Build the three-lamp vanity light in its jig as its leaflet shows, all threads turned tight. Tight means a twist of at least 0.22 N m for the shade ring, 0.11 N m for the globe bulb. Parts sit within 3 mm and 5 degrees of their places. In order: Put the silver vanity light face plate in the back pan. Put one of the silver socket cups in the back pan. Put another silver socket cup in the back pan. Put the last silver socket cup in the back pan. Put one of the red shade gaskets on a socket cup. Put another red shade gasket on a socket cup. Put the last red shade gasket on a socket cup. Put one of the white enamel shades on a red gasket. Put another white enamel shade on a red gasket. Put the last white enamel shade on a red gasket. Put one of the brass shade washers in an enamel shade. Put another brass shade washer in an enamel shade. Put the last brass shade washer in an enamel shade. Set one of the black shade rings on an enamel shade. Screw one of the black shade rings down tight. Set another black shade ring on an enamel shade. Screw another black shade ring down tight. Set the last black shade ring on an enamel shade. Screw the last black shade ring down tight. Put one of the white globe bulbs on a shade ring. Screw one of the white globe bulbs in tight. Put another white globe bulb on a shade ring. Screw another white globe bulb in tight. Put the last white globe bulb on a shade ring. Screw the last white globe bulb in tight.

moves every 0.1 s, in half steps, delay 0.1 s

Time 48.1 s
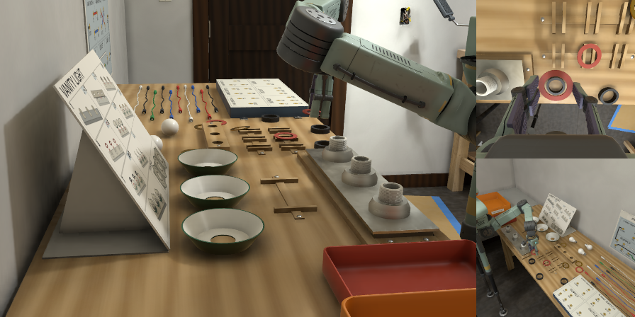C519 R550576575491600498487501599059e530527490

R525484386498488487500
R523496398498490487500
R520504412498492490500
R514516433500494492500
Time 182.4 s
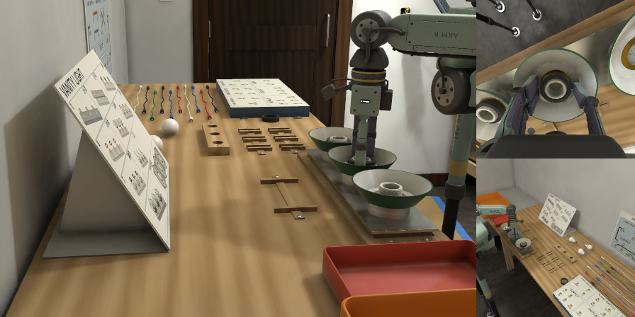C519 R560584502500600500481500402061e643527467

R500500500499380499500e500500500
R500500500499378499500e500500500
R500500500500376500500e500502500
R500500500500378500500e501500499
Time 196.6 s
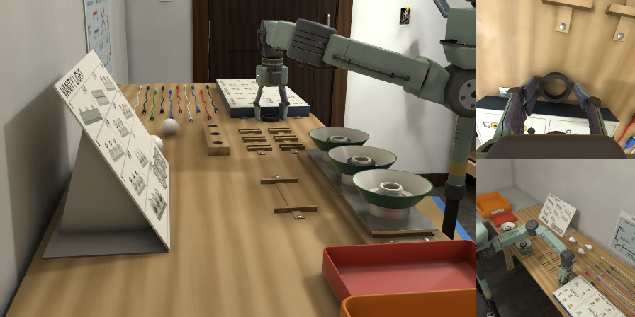C519 R527599651500600500403500476067e542536562

hold
R500500500
hold
hold
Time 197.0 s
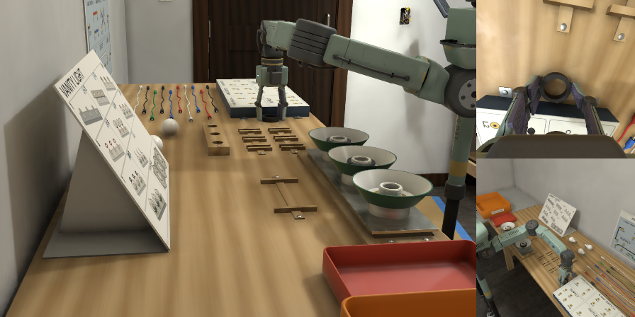C519 R527599651500600500403500475053e542536562

R500500500500500500494
hold
hold
R500470500
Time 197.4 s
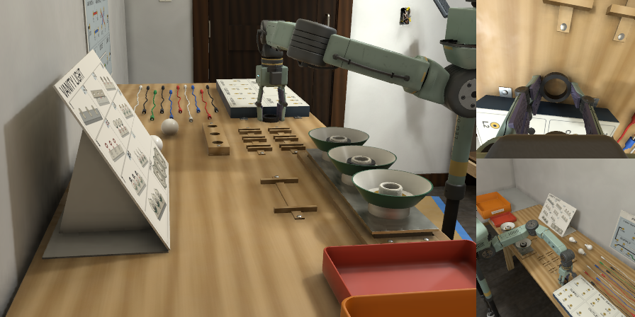C519 R527599651500600500403500475052e542536562

R500436494
R505416474500488500500
R511418450500472500500
R516440419500450500500e504478418
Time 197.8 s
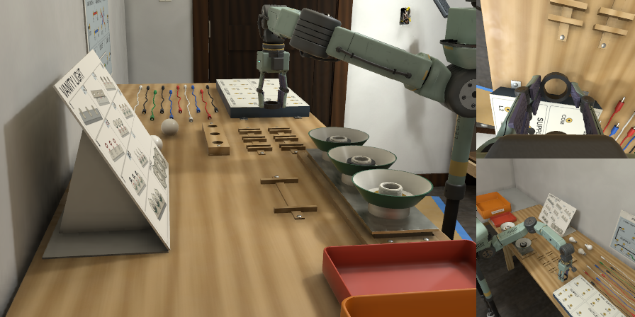C519 R527586647499600500405499470052e543530560

R520466395500434500500e505488397
R523484381500424497500e507504382
R525486381500424497500e516504385
R525488378499424499500e531490380
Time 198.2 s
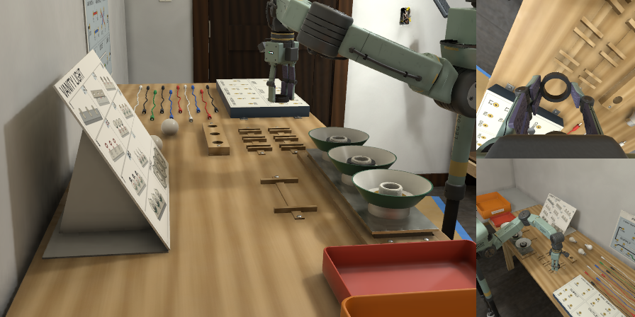C519 R532578625499600501430500429052e545526539

R527488376499424499500e537496386
R527488376499422499500e542508386
R525488375499422499500e555502387
R525488375500424497500
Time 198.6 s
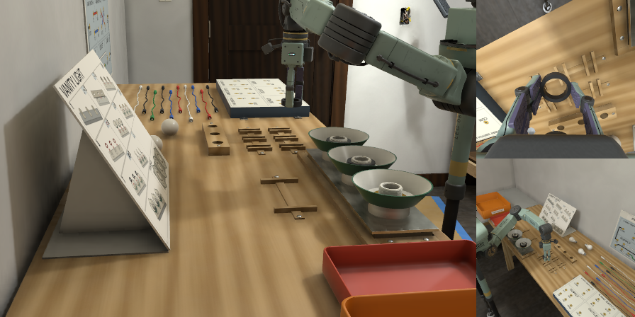C519 R537575599498600500479500402052e552526514

R525488375500424497500
R524488376499424499500
R525488378499424499500
R525488375499422499500
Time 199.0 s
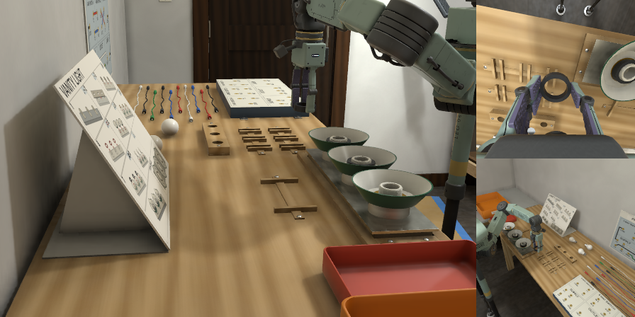C519 R542573573499600500534500406052e570523491

R525488378500424497500e616498428
R525490375500422497500e621502436
R525492375499422499500e627500447
R525494378499424499500e625500462
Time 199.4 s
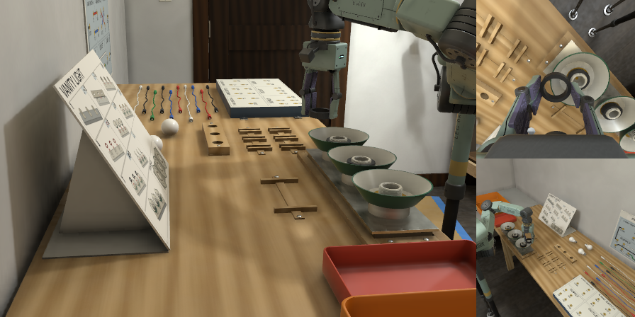C519 R548570546499600500579501439052e596522474

R525498378499424499500e624502471
R525500375500424500500e620504481
R524504376500426500500e610504492
R525506375500424500500e602504500
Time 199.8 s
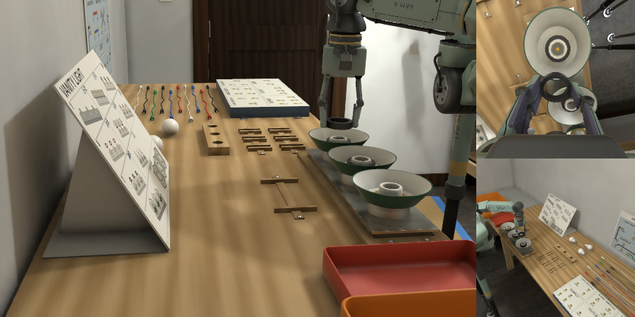C519 R553570520500600500600500490052e622523467

R524506376499424499500e591502506
R524504379499426499500
R524504376499424499500
R524504382499428501500
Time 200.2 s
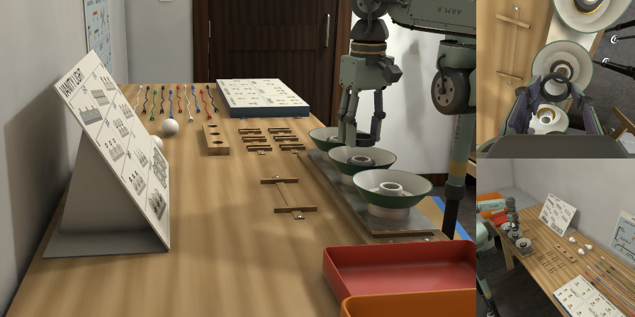C519 R558571494500600501589499545052e642524468

R520504392499434501500
R517504406497442500500e527508504
R515506418499450499500e514516497
R510512440500462500500e508514497
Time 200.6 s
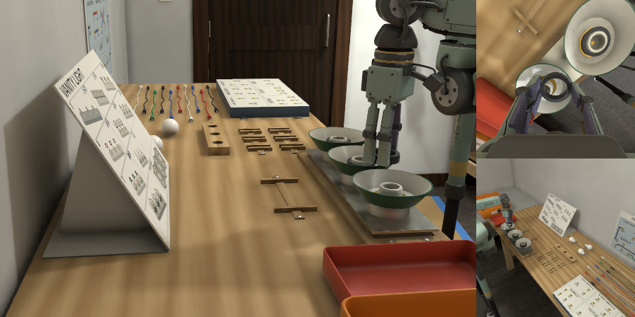C519 R563572472500600500559500581052e652523471

R503518462500474500500
R498520482497486500500
R496520493
R496514499500500500500
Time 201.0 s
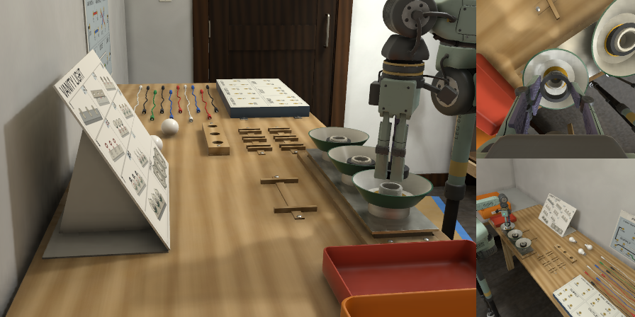C519 R564576464500600500544500590052e653526470

R499506501
R499502501
hold
hold
hold
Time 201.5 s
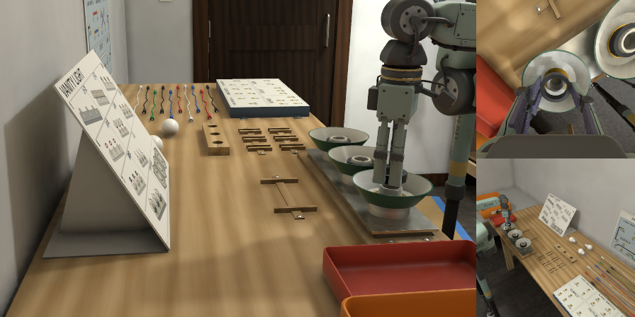C519 R563577464500600500544500590052e653526470

R503510500
R504520501
R504524501
R503522500
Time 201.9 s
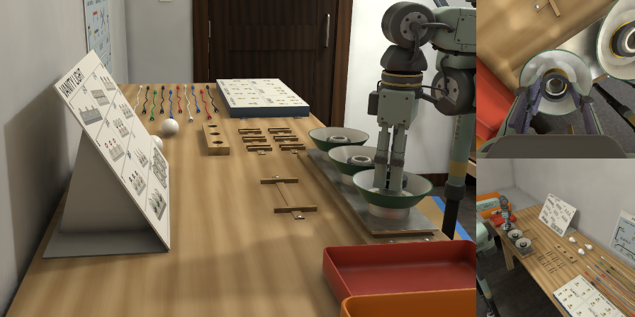C519 R564580464500600500544500590052e654527470

R500518500
R500514500
hold
hold
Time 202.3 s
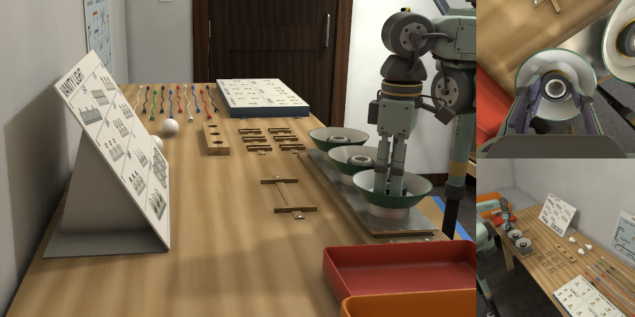C519 R564583464500600500544500590052e654529469

R500504500500534500500
R499504501500572500500
R499504501500598500500
R499504501499614501500
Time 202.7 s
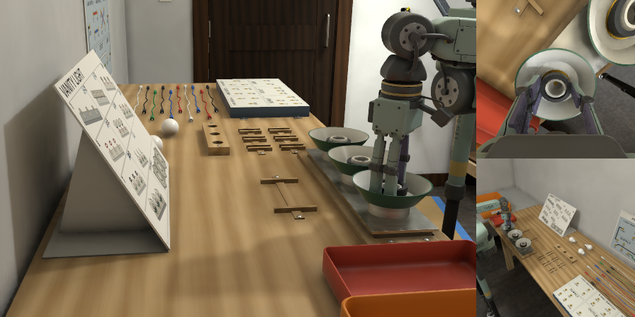C519 R564583464500600500572500570052e654531468

R500504500499622501500e494544486
R500504500500624500500e500518494
R500504500500624500500
R500504500500622500500e503502500
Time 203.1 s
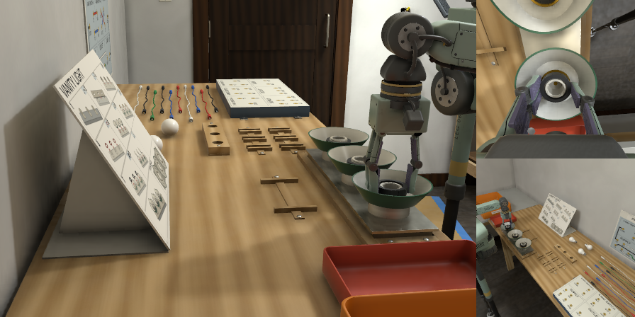C519 R564583464500600500599500490052e653537466

R500504500501624501500e501498501
R500504500501624501500
R500504500500622500500e503502500
R500504500500624500500
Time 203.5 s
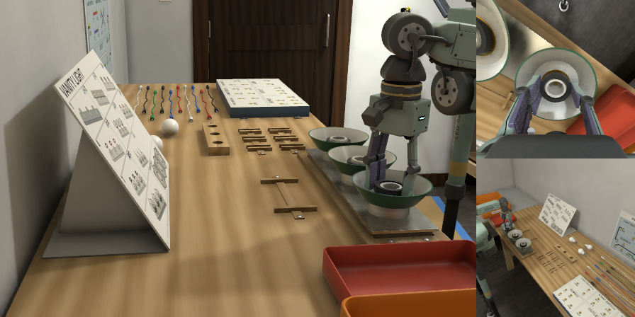C519 R564583464500600500553500415052e653538466

R500504500500622500500e501496501
R500504500500622500500e501498501
R500504500500622500500e503512497
R500504500500622500500e503502500
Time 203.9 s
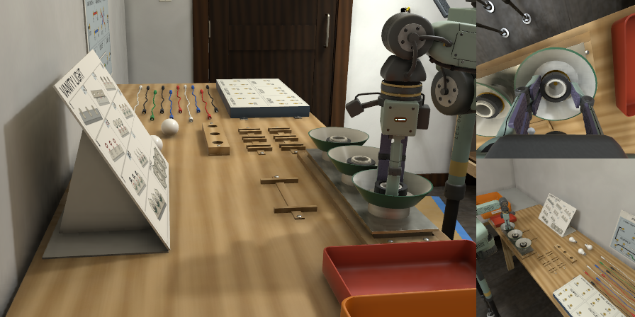C519 R564583464500600500467500406052e653538466

R500504500500622500500
R500504500500622500500e503492503
R500504500500624500500
R500504500500622500500e501496501
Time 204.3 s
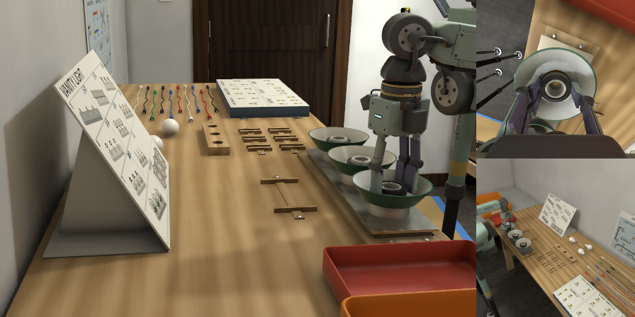C519 R564584464500600500406500467052e653538466

R500504500500622500500e501496501
R500504500500624500500
R500504500500624500500e503502500
R500504500500620500500e501498501
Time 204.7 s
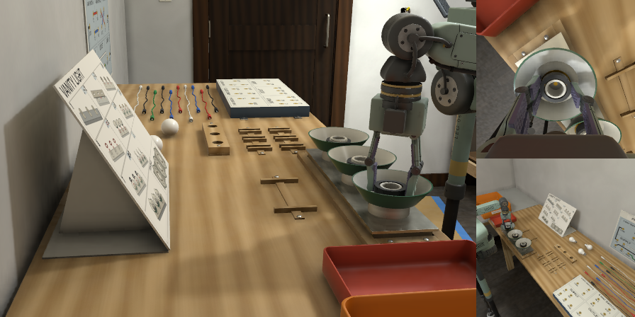C519 R564584464500600500415500553052e653539465

R500504500500606500500
R500504500500586500500
R500502500500552500500
hold
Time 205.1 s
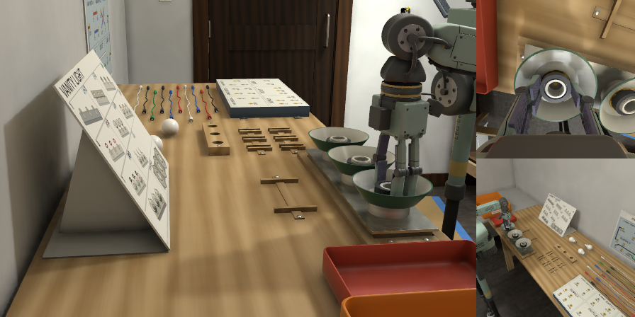C519 R564584464500600500470500595052e652541465

R500502500500504500500
hold
hold
R500502500500462500510
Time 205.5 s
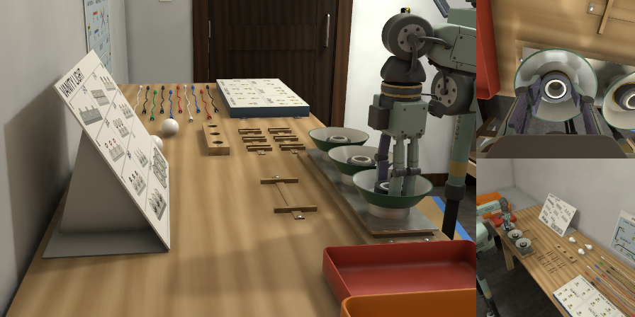C519 R564584464500600500474500597052e652542465

R500502500500424500509
R500502500500398500500
R499500501500384500500e507460513
R500500500500380500500
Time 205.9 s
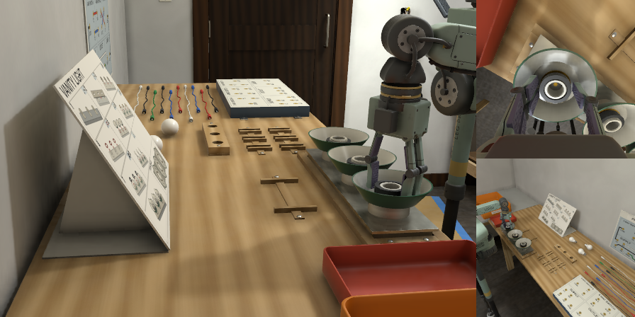C519 R564584464500600500426500567061e653538466

R500500500500380500500
R500500500500378500500
R500500500500380500500e504482507
R500498500500378500500e504488504
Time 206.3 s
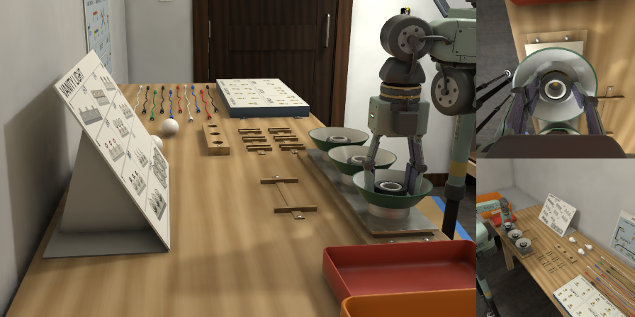C519 R564584464500600500401500483061e654529469

R500500500500380500500e501504499
R500500500500376500500e501498501
R500500500500378500500e501500501
R501498499500378500500e503494503
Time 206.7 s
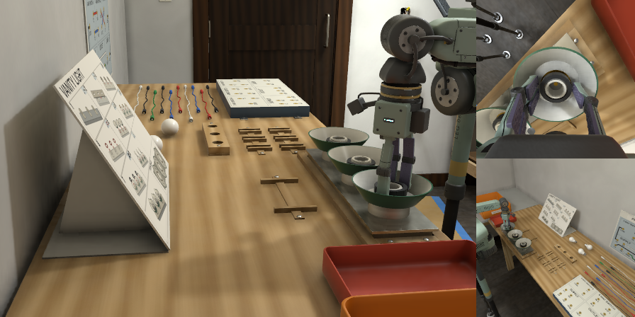C519 R564584464500600500451500413061e654528469

R500500500500378500500e503502500
R500502500500380500500e501498501
R500502500500378500500e501504499
R500500500500378500500e500498500
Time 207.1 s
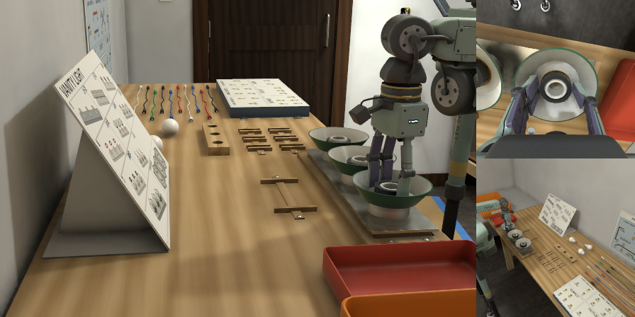C519 R564584464500600500538500407061e654528469

R500500500500380500500e499502499
R500500500500378500500e501498501
R500500500500378500500e500502500
R500500500500378500500e500498500
